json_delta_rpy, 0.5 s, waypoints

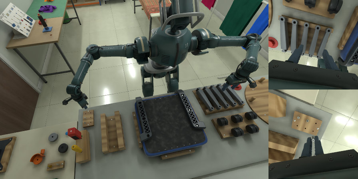R 257 -668 134, 0 -1 -100, -84 -55 0, 10. L 365 326 222, 0 0 -100, 1 -100 0, 60. Base. Camera 766 -377 968, -57 8 -82, 18 98 -3

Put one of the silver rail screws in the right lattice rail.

{"right": {"position": {"x": 12.2, "y": 142.6, "z": 32.3}, "rotation": {"roll": 0.6, "pitch": 0.0, "yaw": 3.3}, "grip": 0.07}, "left": {"position": {"x": 0.0, "y": 0.0, "z": -0.1}}, "base": {"forward": 0.0, "left": -0.1, "turn_left": 0.0}}
